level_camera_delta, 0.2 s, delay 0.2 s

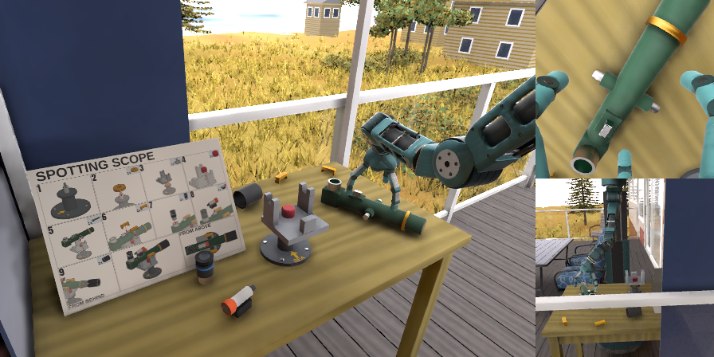R 340 496 902, 7 99 11, -59 13 -80, 137, tips 0 -77 152, 66 38 153, -67 39 152. Base. Camera 589, 2 46 89, 100 -4 0

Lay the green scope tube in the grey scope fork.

R501563503500500499500t500500500i500500500m501500500 B500500500
